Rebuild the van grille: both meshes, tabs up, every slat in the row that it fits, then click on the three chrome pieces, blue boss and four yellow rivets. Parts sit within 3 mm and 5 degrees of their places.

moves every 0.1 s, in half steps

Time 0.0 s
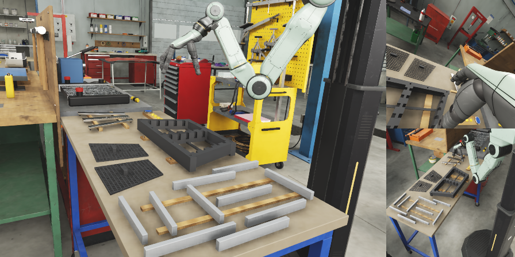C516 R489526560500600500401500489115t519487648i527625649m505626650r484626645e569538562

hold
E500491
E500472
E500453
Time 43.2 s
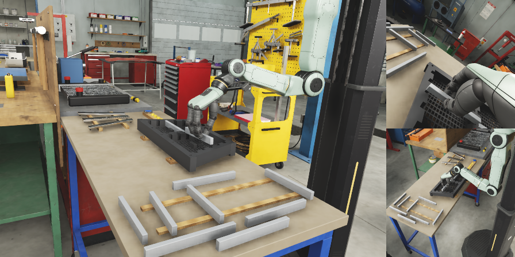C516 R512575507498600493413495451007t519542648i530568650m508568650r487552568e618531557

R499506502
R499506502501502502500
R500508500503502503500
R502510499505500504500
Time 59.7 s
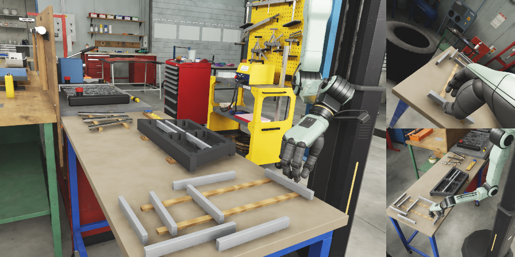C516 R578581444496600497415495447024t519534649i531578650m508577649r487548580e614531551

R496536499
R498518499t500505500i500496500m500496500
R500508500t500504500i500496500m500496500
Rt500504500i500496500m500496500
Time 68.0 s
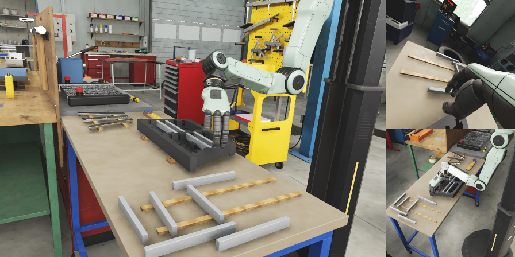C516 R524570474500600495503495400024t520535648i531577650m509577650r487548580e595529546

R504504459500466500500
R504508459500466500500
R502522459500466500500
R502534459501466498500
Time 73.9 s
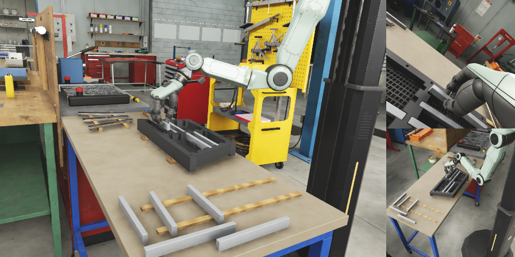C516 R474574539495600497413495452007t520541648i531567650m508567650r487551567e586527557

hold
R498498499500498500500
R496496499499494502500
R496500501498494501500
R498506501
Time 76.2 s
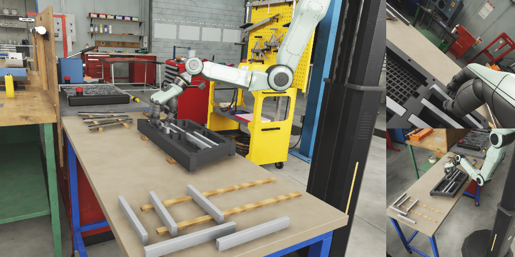C516 R473578539492600501414494449011t520539649i531569650m508568650r487551567e587528557

R500496500i500502500m500501500
R500486500t500496500i500506500m500506500r500500501
R501472498t500493500i500509499m500510499r500498506
R503456489t500495501i500507500
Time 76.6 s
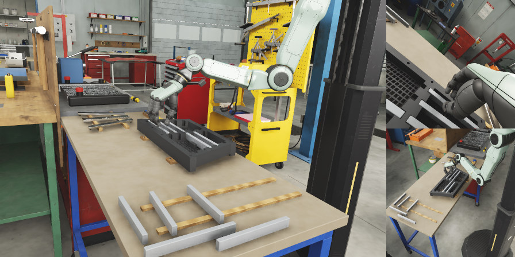C516 R474573539492600501414494449023t520534648i531576650m508576650r487550571e587527557

R510448474t500498500m500504500r500499506
R519458445t500501500r500499507
R527474418
R530480407499502498500r500499504
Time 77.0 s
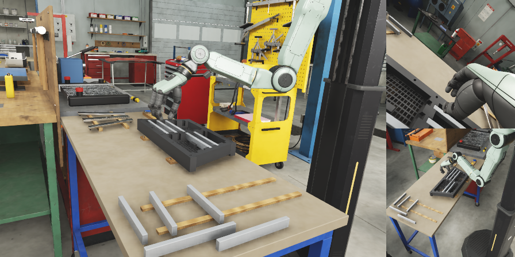C516 R478565525492600501414494449025t520534648i531578650m508578650r487548578e589528554

R533480405
R533480405r500500501
R533482405
R532482407498500499500
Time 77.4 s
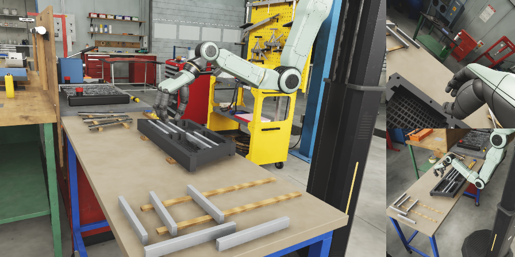C516 R485561504493600501414494450025t520534648i531578650m508578650r487548580e591528549

R530482407
R531482405498500499500
R533484405
R533484405498500499500
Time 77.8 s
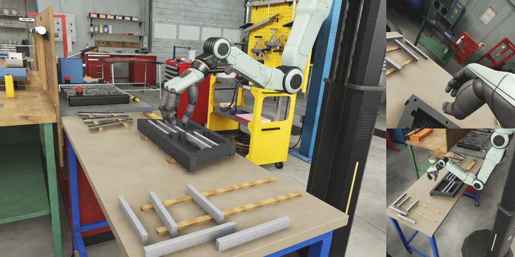C516 R493557483493600500414494450025t520534648i531578650m508578650r487548580e591528543

R531484405
R531486405498500499500
R533486405
R532486407498500499500
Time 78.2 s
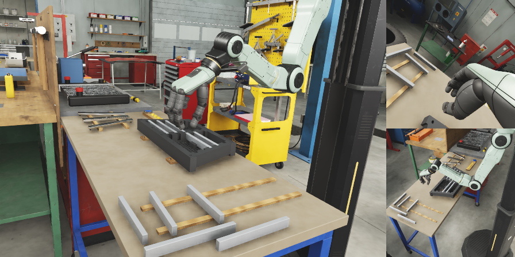C516 R500554461494600499413494450025t520534648i531578650m508578650r487548580e589526535

R533488405
R533488405499500498500
R533486405
R531488405498500499500
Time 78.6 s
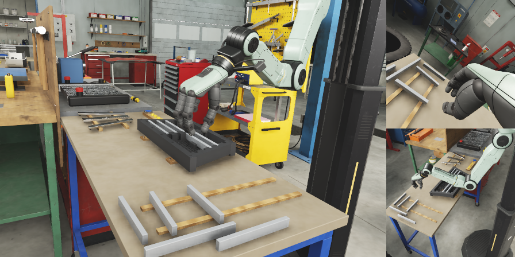C516 R507551440495600499413495451025t520534648i531578650m508578650r487548580e587522524

R531490405
R533488405496500499500
R532488407
R529492419
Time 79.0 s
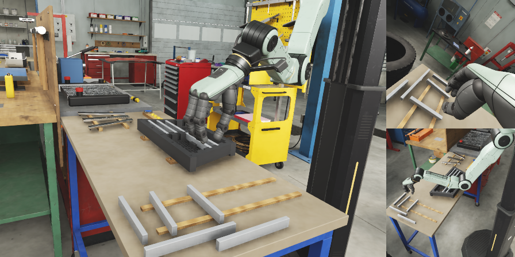C516 R514549419495600498413495451025t520534648i531578650m508578650r487548580e585516511

R523494432
R517494451498502499500
R512496468
R507498485
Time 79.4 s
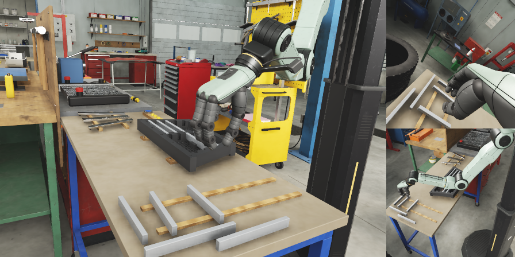C516 R517548409496600498412495452025t520534648i531578650m508578650r487548580e585511503

hold
hold
hold
hold
hold
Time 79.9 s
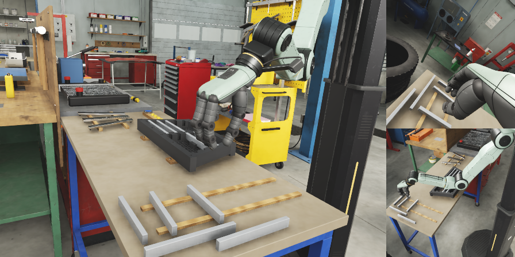C516 R517548409495600497413495452025t520534648i531578650m508578650r487548580e585511502

R500508500e500508500
R500520500e500520500
R500532500e500534500
R500544500e500542500
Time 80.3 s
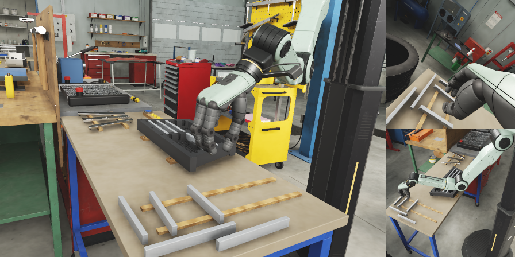C516 R517552409495600497413495452025t520534648i531578650m508578650r487548580e585515502

R500554500e501544502
R500548500e499542502
R499542502e500540500
R499538502e500540500
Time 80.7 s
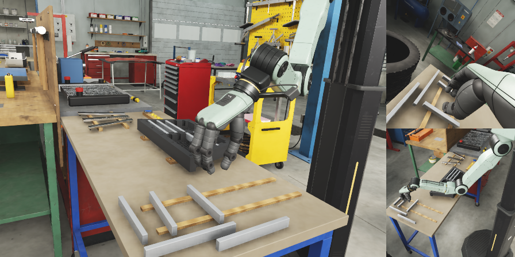C516 R517563409495600497413495452025t520534648i531578650m508578650r487548580e585524503

R500538500e500540500
R500540500e500540500
R500538500e500540500
R500538500e500540500
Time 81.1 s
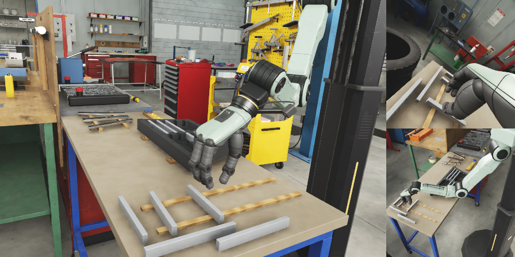C516 R517572409495600497413495452025t520534648i531578650m508578650r487548580e585533503

R500538500e500540500
R500536500e500540500
R500528500e499540498
R500514500e499526498
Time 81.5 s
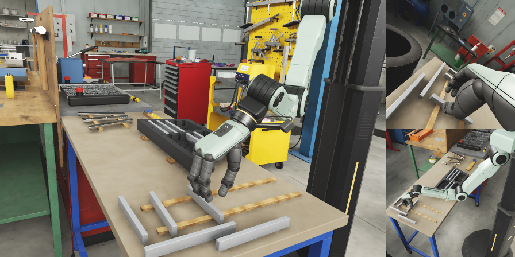C516 R517580409495600497413495452025t520534648i531578650m508578650r487548580e585542503

hold
hold
hold
hold
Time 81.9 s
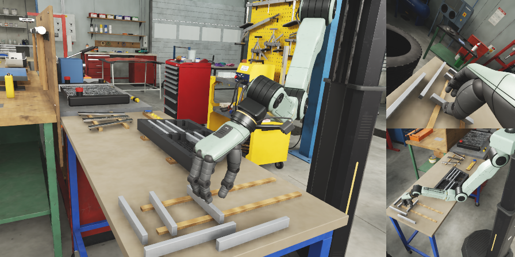C516 R517580409495600497413495452025t520534648i531578650m508578650r487548580e585543502

hold
R499526502t500503500i500496500m500496500
R499548502t500504500i500495500m500494500
R499540502t500504500i500494500
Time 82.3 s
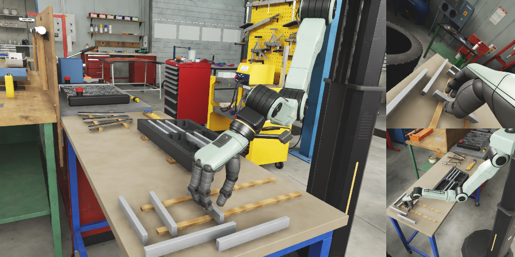C516 R517587409496600497413495452018t520537648i531574650m508573650r487548580e585544503

R498520499500498500500t500504500i500494500m500494500
Rt500503500i500494500m500494500
Rt500503501i500494500m500494500
Rt500499500i500494499m500497499
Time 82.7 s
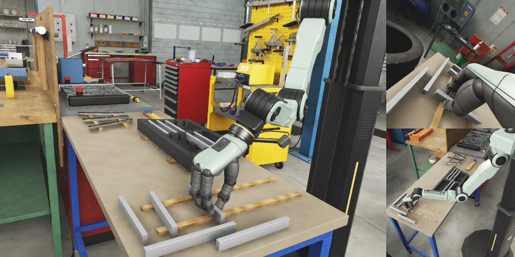C516 R517588409496600497413495451010t520539649i531568651m508568651r487548580e585544503

Rt500503499i499498499m500498499
Rt501512496i499496498m499495497r500500498
Rt502520494i498494498m499493497r500500496
R502494501t502520494i498492497m499491496
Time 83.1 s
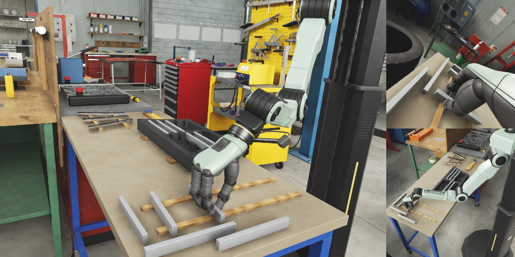C516 R517588409496600498413495451007t520541648i531567650m508567650r487548577e585544504

R501484502i498490497r500500496
R499466502m500490495r500500497
R500452506i498490496r500500497
R503446532r500501497
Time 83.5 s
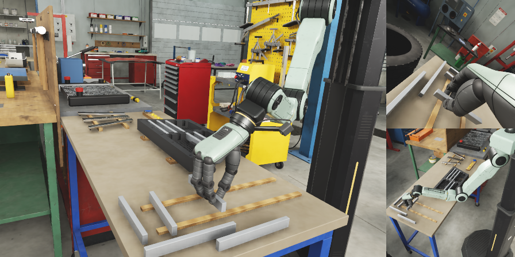C516 R517580411495600497413495451007t520541648i530567650m509567650r487549573e585544503

R506448562
R508456584r500501497
R509464595
R510470599r500501497
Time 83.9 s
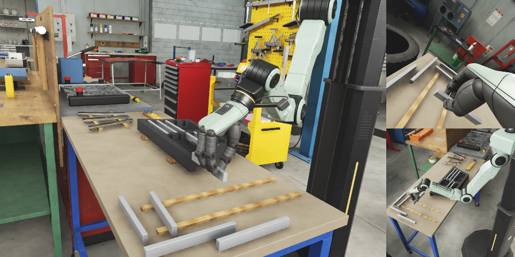C516 R519571429495600497413494451007t520541648i530567650m509567650r487550570e588551513

R510474599
R510484599
R509494601m498491496r499501499
R511498603
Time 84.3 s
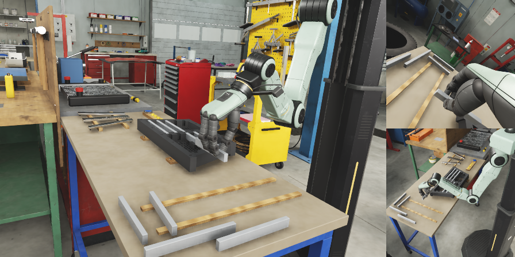C516 R521567451495600497413494451007t520541648i530567650m508567650r486551568e592557527

R511500603
R511502603
R509502601
R509502601
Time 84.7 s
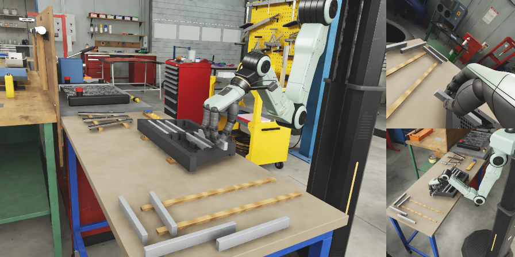C516 R524567474495600497413494451007t520541648i530567650m507567650r486551567e600562541

R511504603
R511506603
R509506601
R509506601
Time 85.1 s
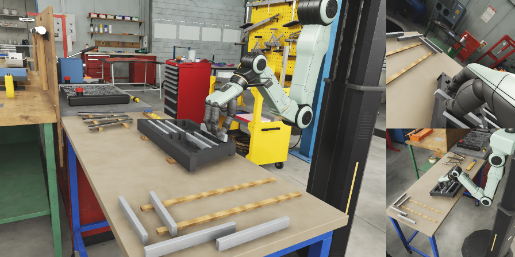C516 R526568497495600497413494451007t520541648i530567650m507567650r486551567e610564553

R510508599
R508512586
R506516569t501519494i499491497m500491496
R503522545
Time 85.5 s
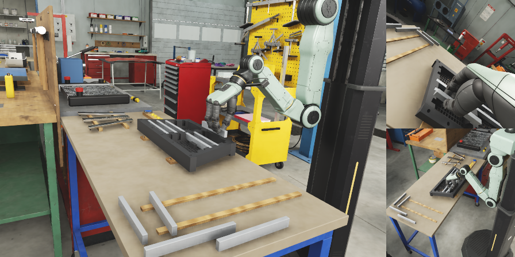C516 R528571514496600497413495451007t520541648i531567650m508567650r486551567e620564558

R502524521
R502516507
hold
R500500500502502501500
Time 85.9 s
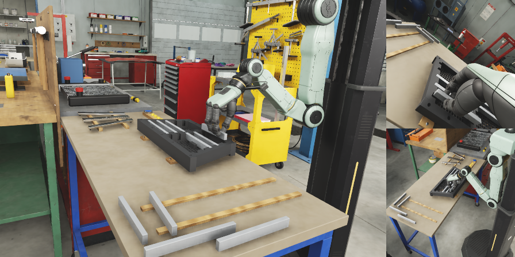C516 R528574516496600497413495451007t520541648i531567650m508567650r486551567e623564559

hold
R500500500
hold
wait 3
R498498499496498499500
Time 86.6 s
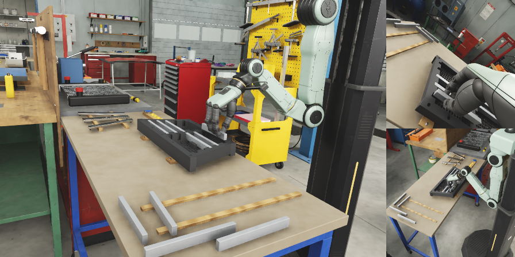C516 R528574516496600497413495452007t520541648i531567650m508567650r486551567e623564559

R498498499490498497500
R498500499490498497500
R498504499
R500508500
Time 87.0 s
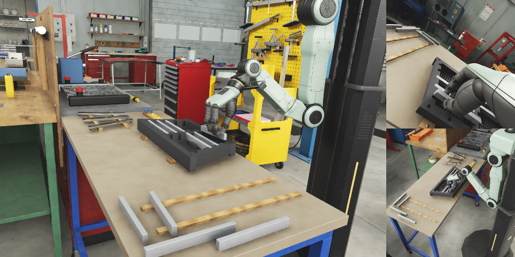C516 R528574515497600492413494451007t520541648i531567650m508567650r486551567e623564559

R499510502
R499506504
R499506502502500501500
R500510500504500501500
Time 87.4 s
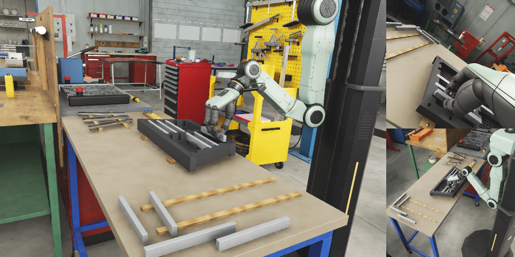C516 R527576516497600493413494451007t520541648i531567650m508567650r486551567e624564559

R501512498506500502500
R501510498507500504500
R501508498505500504500
R501504498
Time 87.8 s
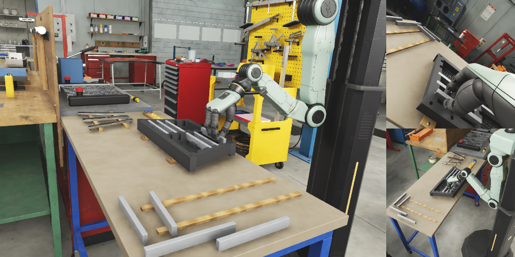C516 R528578516495600498413494450007t520541648i531567650m508567650r486551567e626564560

R501500498
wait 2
R500498500t500511497i499494498m499494498
R500496500t500502500i500499500m500499500
Rt500499500i500501500m500501500
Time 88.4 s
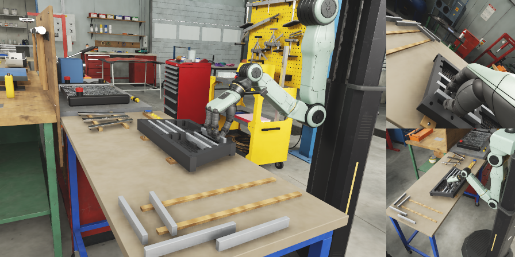C516 R528578515495600497413494450008t520540649i531567650m508567651r486551567e626564560

hold
Rt500500499i500501499m500501499
R500498500t500499500i500501500
R500486500t500496500i500504500m500504500
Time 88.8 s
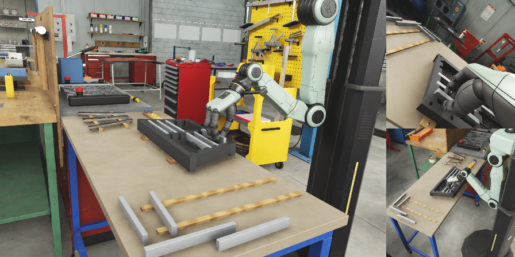C516 R528577515495600498413494450011t520539649i531569650m508569650r486551567e626564560

R501472498t500492500i499510500m500509500r500498505
R500456492500498500500t500494500i499508500r501497507
R504448478502492501500t500498500i500505500r501497508
R508466446500480500500t500502500r501499507
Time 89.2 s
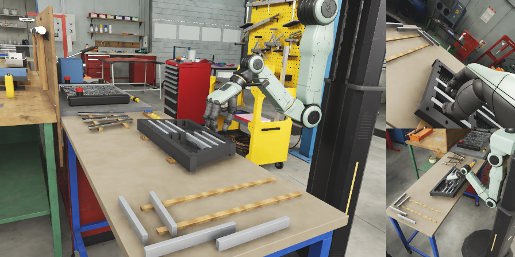C516 R528569513494600498415494448026t520533649i530578650m508577650r487548574e619564558

R510490417500468500500t500502500r500500505
R512504405500464500500
R512508403501464498500
R514508404499462498500r500500501
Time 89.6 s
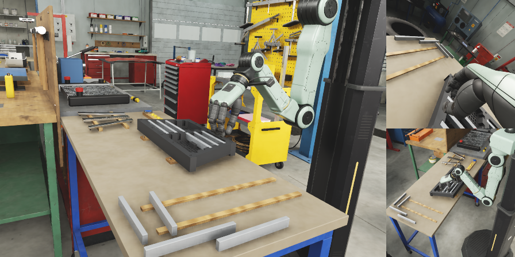C516 R531568493495600497431495428025t520534649i531578650m508578650r487548579e610564554

R514510404498462499500
R512510403498464499500
R512510403498464499500
R512512403498464499500
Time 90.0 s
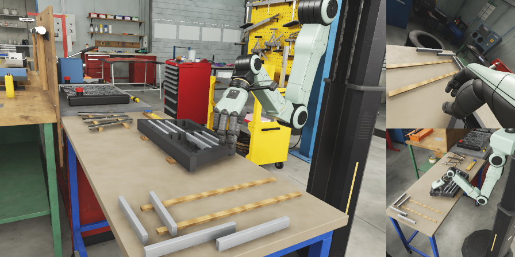C516 R534570472497600497454495412025t520534649i531578650m508578650r487548580e601563546

R512512403498462499500
R512512403496462499500
R512514403496464499500
R514514404498464499500
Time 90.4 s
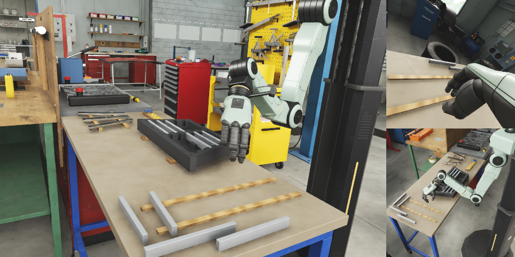C516 R537573450498600495480495402025t520534649i531578650m508578650r487548580e593559535

R512514403498464499500
R512516403498464499500
R512516405498464499500
R512516405498464501500
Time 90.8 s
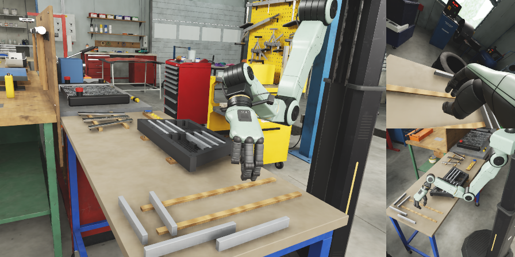C516 R540576429500600496508496400025t520534649i531578650m508578650r487548580e584553521

R512518405498464501500
R511518409498466499500
R511516416498468499500
R508514425498472499500
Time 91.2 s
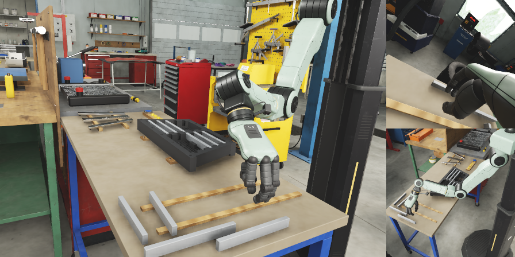C516 R542579411501600496532496405025t520534649i531578650m508578650r487548580e577542505

R508514433498476499500
R506512445498480501500
R506508460498486501500
R503506476498492499500
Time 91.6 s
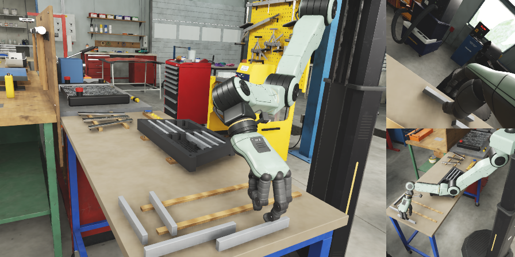C516 R544582397502600496549496413025t520534649i531578650m508578650r487548580e572530494

R499502489498496499500
hold
R499500502
hold
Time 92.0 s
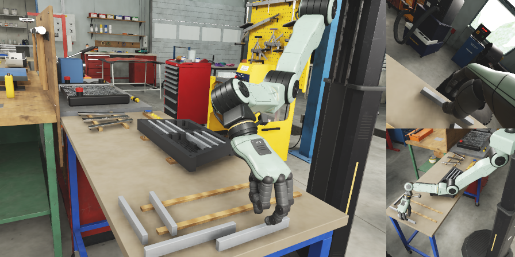C516 R544583395502600495551495414025t520534649i531578650m508578650r487548580e571529492

R498512499t500503500i500496500m500496500
R494534498500502500500t500505500i500494500m500494500
R494542500i500494500m500494500
R498530501t500504500i500494500m500494500
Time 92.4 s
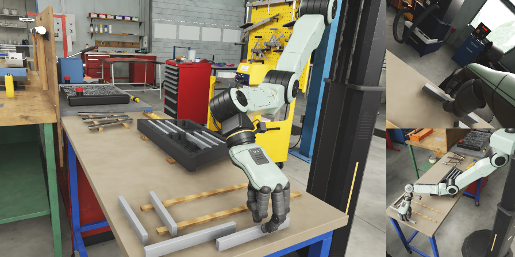C516 R543589395503600496550495413015t520538649i531573650m508573650r487548580e571528492

R499514502t500504500i500494500m500494500
Rt500504500i500494500m500494500
Rt499500500i500497499m500498499
Rt500507497i499496498m500496497r500500499
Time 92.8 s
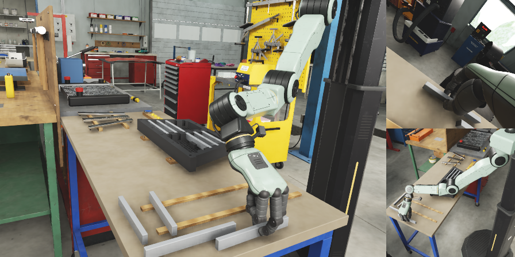C516 R543590395502600495550495413009t520540649i531568651m508568651r487548580e571528492

Rt501515495i498494497m499494496r500500496
Rt502521493i498492497m499492496
R500496500t502519494r500500496
R500490500i498491497m499491496r500500497
